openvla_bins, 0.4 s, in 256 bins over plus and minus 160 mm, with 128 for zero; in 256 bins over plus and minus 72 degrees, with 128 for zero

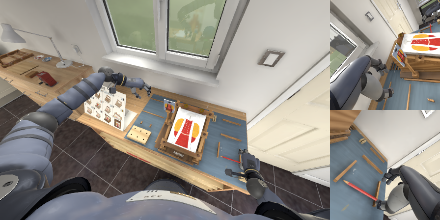R 446 293 647, 28 38 88, 33 -90 29, 50, tips 15 14 124, 24 79 125, 6 79 125, -10 40 64, -21 39 58. L -128 -89 667, 26 54 80, -94 33 7, 40, tips 15 -19 125, 24 -74 126, 6 -75 125, -10 -40 66, -21 -39 59. Base. Head 6 52. Camera 1558, 0 -61 -79

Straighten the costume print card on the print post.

122 113 83 128 128 128 132 128 128 128 128 128 128 128 128 128 128 128 128 128 128 129 128 128 128 128 128 128 106 128 128 128 128 128 128 128 128 128 128 128 128 128 128 128 128 128 128 128 128
